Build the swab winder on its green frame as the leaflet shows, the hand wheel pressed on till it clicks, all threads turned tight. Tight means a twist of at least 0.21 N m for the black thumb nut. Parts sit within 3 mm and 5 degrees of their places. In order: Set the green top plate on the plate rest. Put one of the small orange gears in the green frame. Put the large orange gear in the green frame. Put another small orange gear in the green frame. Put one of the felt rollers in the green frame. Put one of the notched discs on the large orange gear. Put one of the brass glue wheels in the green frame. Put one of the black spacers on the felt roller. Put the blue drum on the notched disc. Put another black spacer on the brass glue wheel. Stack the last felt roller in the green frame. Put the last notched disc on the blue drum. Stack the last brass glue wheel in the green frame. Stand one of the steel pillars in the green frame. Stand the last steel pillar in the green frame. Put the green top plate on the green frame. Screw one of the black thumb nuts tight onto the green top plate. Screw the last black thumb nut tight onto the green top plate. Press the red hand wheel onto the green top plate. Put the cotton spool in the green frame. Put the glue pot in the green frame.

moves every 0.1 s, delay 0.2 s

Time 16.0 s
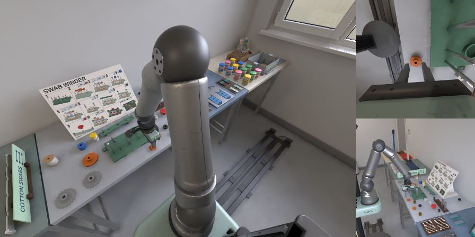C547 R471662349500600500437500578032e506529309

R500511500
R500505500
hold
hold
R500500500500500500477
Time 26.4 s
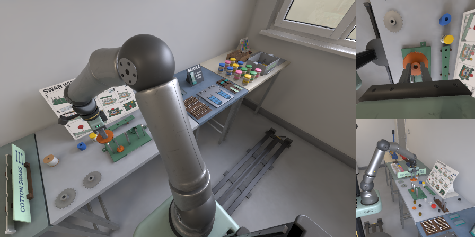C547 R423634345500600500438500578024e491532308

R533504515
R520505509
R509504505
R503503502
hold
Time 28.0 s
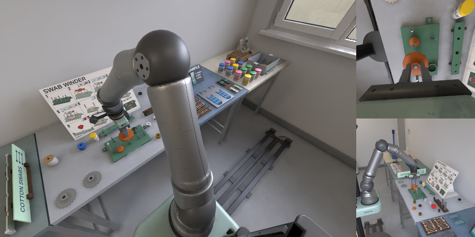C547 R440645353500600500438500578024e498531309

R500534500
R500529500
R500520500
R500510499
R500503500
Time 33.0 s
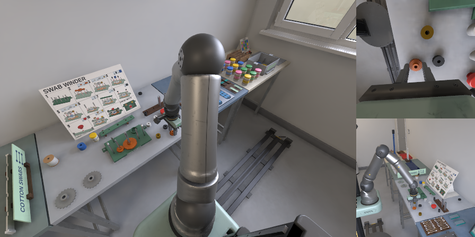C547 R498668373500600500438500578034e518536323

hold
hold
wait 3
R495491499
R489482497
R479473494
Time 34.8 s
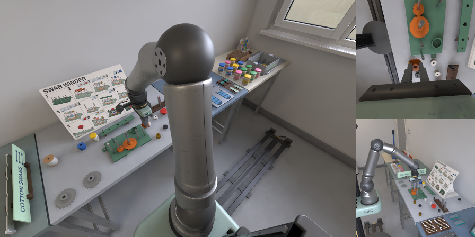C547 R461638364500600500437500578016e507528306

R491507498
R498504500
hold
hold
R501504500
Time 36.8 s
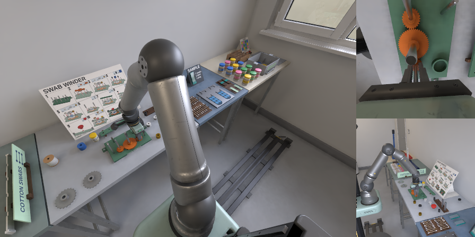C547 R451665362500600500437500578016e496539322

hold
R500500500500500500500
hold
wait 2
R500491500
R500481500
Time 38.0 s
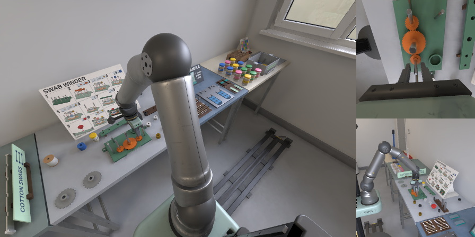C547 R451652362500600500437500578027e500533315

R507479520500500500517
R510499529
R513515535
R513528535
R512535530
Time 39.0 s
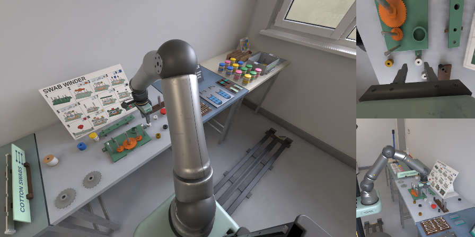C547 R460655386500600499437500578044e504542329

R501503501
hold
hold
hold
R499506500
R499514500
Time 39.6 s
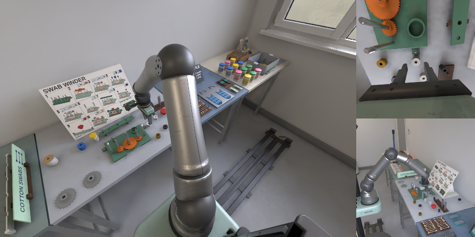C547 R461660389500600500437500578044e503544332

R500519500
R500518500
R500512500
R500506500
hold
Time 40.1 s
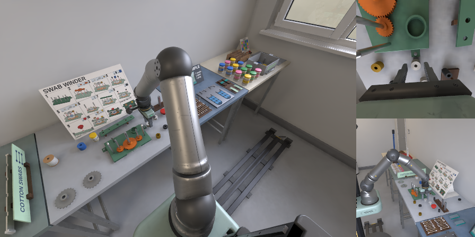C547 R461667389500600500437500578044e502548335

hold
R500500499500500500478
hold
hold
hold
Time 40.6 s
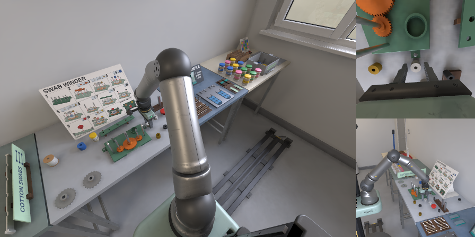C547 R461669389500600500437500578038e502548336

hold
R500500500500500500494
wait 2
R499491499
R497481496
R492471489
R486466481
R481466473
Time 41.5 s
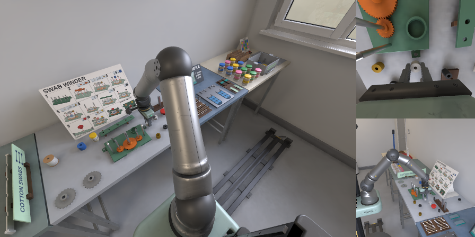C547 R460665388500600500437500578026e502546334

R478468469
R477469468
R477471467
R475476464
R473482463
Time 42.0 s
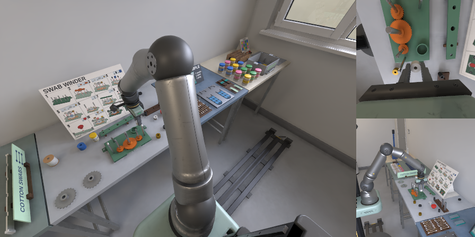C547 R450647374500600500437500578026e501536320

R472489461
R472496461
R475503465
R480509471
R488509483
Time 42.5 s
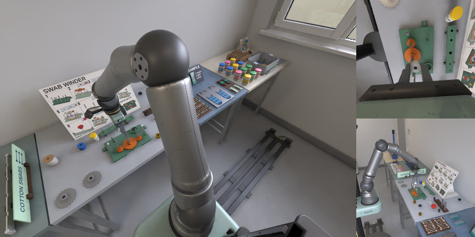C547 R435638353500600500438500578026e497531308

R495507493
R499504499
hold
hold
R501504500
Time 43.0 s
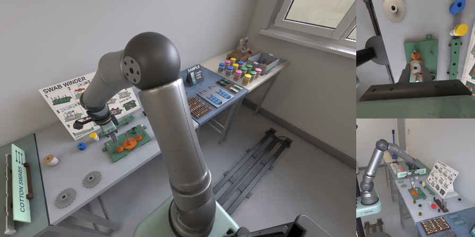C547 R429642345500600500437500578026e494531307

R500509500
R500514501
R500519500
R500528500
R500535500
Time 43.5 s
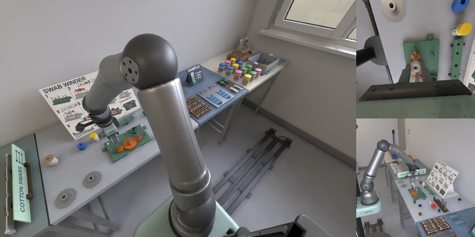C547 R430647345500600500437500578026e492532309

R500532500
R500523500
R501512500
hold
hold
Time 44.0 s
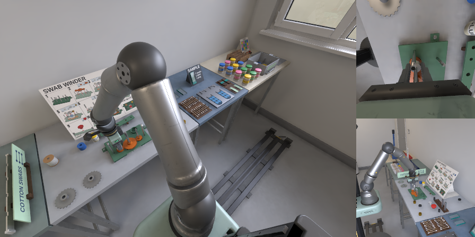C547 R430662345500600500438500578026e487538316

R500500500500500500510
R500500500500500500509
hold
hold
hold
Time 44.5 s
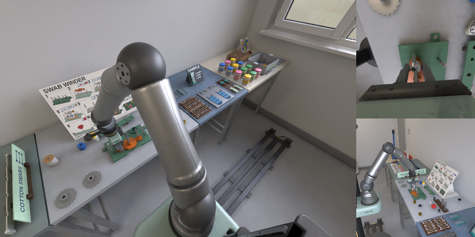C547 R430662345500600500438500578035e486538316

hold
R500491500
R500481500
R500468500
R499459500
R498455498
R497457495500500499508
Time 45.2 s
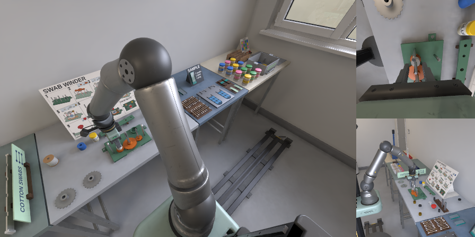C547 R430651345500600500437500578035e490535313

R493470489
R489486481
R484505474
R480518468
R478525465
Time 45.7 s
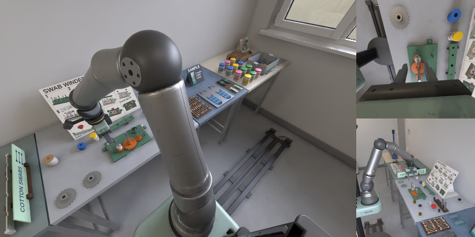C547 R426636339500600500438500578043e494530303

R479527465
R479528465
R479528466
R480527467
R482525471
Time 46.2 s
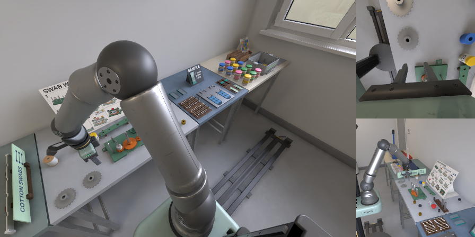C547 R414650320501600500437500578043e483533304

R486519478
R491513485
R496506493
hold
hold
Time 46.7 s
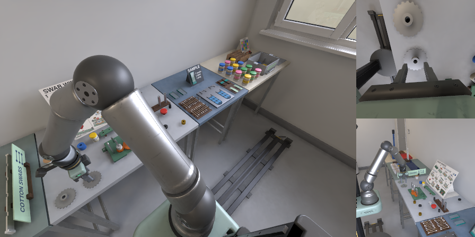C547 R406661307501600500437500578043e472539304

R500500500
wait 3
R500506500
R500512500500500501500
R500517500
R500517500
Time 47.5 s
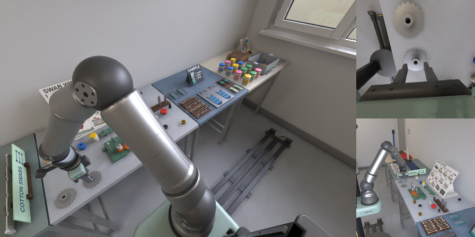C547 R406662307501600500437500578043e470540304

R499512500
R500506500
hold
hold
R500499500500500500474
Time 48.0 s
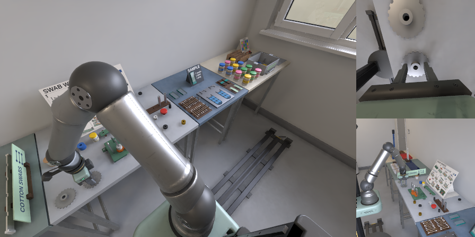C547 R406669307500600500437500578043e467543305

hold
R500500500
hold
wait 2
R502491502500500500490
R505481507
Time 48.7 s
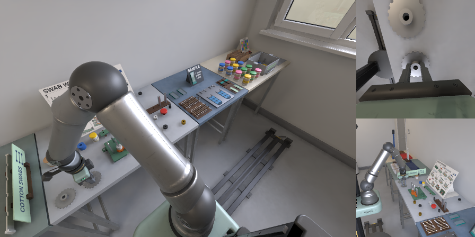C547 R406668307500600500437500578025e467542305

R511471514
R515464521
R519460526
R520461528
R522464530
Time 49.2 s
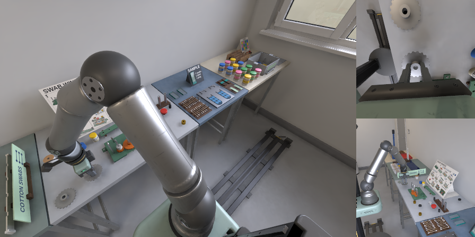C547 R410657313500600500437499578025e477536304

R524469532
R526477537
R528485540
R530492541
R531497541
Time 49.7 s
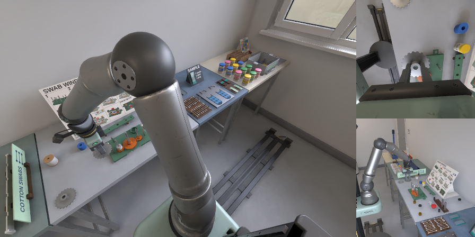C547 R423639330500600500437500578025e492529301

R527501538
R523504532
R514504520
R506504509
R502503503
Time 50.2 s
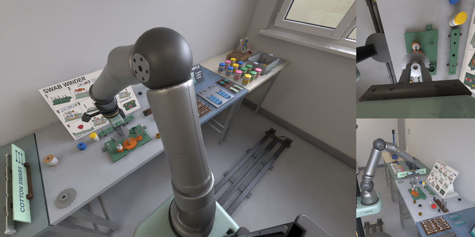C547 R438637351500600500437500578025e499529305

hold
hold
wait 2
R500503500
R499507500
R499509500
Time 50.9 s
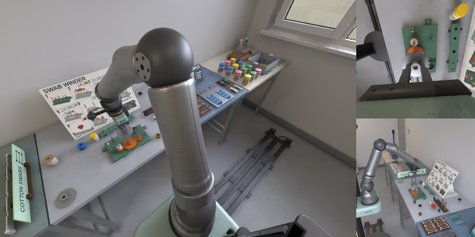C547 R440639353500600500437500578025e499530306

R500510500
R501511500
R500513499
R500516499
R500519500
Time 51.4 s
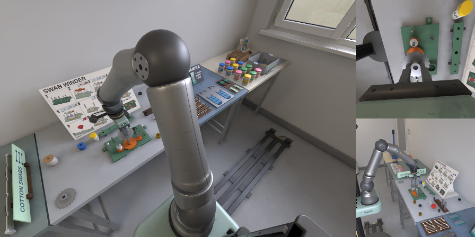C547 R440643353500600500437500578025e498531309

R500525500
R500529500
R500526500
R500518500
R500508500
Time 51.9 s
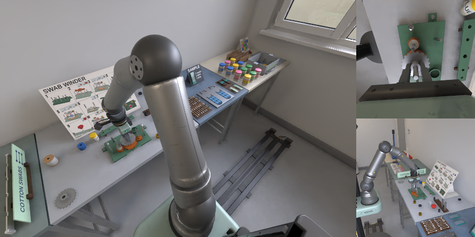C547 R440656353500600500437500578025e494535315

R500502500
hold
hold
R500500500500500500510
hold
hold
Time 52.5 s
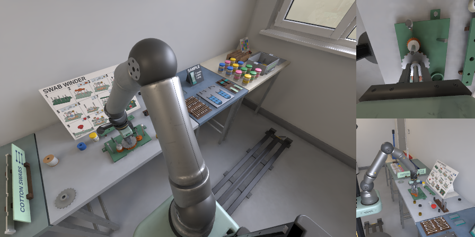C547 R440660353500600500437500578025e492537317

hold
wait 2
R500491500
R500480500
R500466500
R500456500
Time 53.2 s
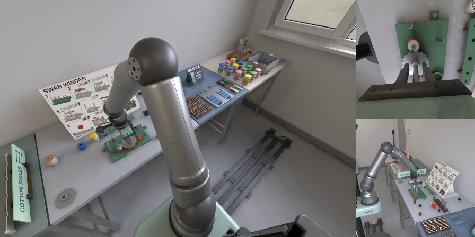C547 R440658353500600500437500578035e493536317

R502455501
R504461502
R509478503
R516493505500500500509
R526503510
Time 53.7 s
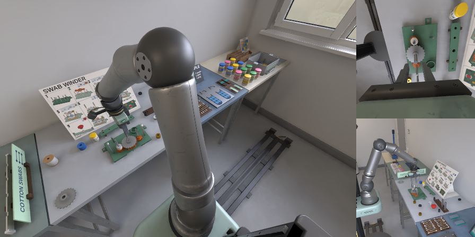C547 R441637354500600500437499578035e500529306

R537506514
R544507516
R545508517
R541519515
R536531513
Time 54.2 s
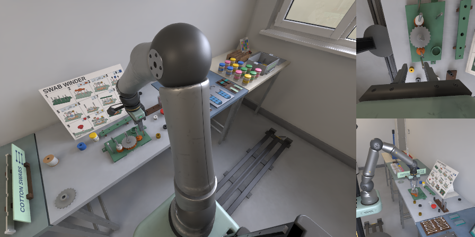C547 R459638360499600500437499578044e506527303

R528538510
R521539508500500499500
R514532505
R509521503
R504510501
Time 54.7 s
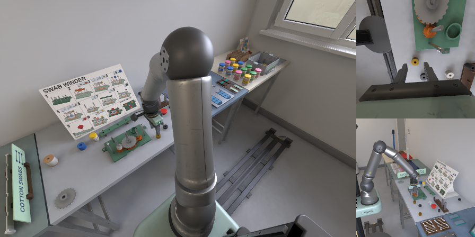C547 R476656366500600500437500578044e509531312

hold
hold
hold
hold
R500507501
R500514501
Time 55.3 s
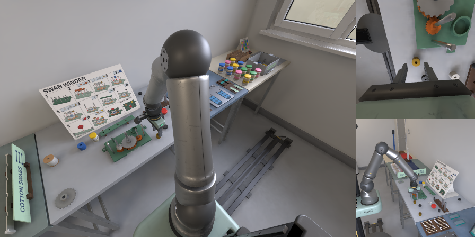C547 R477660367500600500437500578044e509533316

R499519500
R499518499
R500513500
R501506501
hold
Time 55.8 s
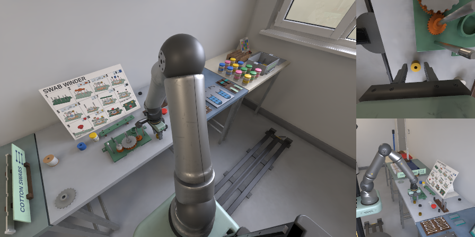C547 R477668367500600500437500578044e507536321

hold
R500500500500500500475
hold
hold
hold
